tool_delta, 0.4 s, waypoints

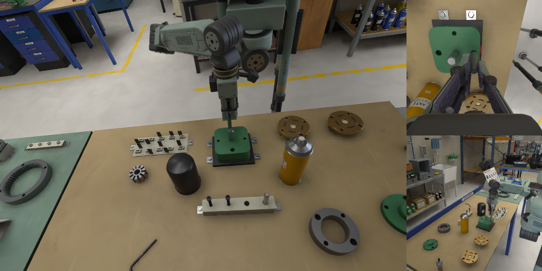R 14 459 484, 0 100 0, 1 0 100, 11. Base. Camera 600, -11 75 65, 99 15 0

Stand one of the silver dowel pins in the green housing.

R499500502500500500489 B500500500
